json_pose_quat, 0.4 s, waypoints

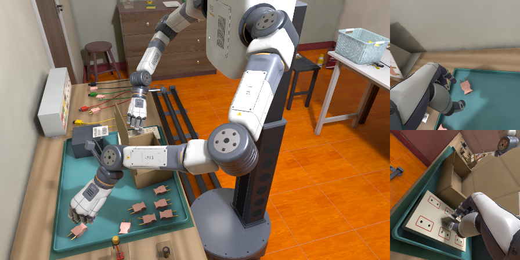R 404 -159 50, 25 8 -96, 17 98 12, 0, tips 15 36 124, 16 57 126, 6 44 74, -10 40 66, -22 39 59. L 642 243 84, 13 -23 -97, -86 -51 0, 29, tips 15 -16 124, 15 -77 126, 6 -44 75, -10 -40 66, -21 -39 60. Base. Camera 540 865 792, -29 -75 -59, -94 35 1
{"right": {"position": [0.404, -0.159, 0.050], "rotation": [0.123, 0.094, 0.987, 0.050], "gripper": 0.000, "thumb": [0.015, 0.036, 0.124], "index": [0.016, 0.057, 0.126], "middle": [0.006, 0.044, 0.074], "ring": [-0.010, 0.040, 0.066], "little": [-0.022, 0.039, 0.059]}, "left": {"position": [0.642, 0.243, 0.084], "rotation": [0.066, 0.862, -0.490, 0.113], "gripper": 0.029, "thumb": [0.015, -0.016, 0.124], "index": [0.015, -0.077, 0.126], "middle": [0.006, -0.044, 0.075], "ring": [-0.010, -0.040, 0.066], "little": [-0.021, -0.039, 0.060]}, "base": [0.000, 0.000, 0.000]}

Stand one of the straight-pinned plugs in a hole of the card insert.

{"right": {"position": [0.404, -0.159, 0.051], "thumb": [0.016, 0.045, 0.122], "index": [0.017, 0.048, 0.123], "middle": [0.006, 0.044, 0.072], "ring": [-0.010, 0.040, 0.064], "little": [-0.021, 0.040, 0.058]}, "left": {"position": [0.647, 0.243, 0.078], "middle": [0.006, -0.044, 0.074]}}
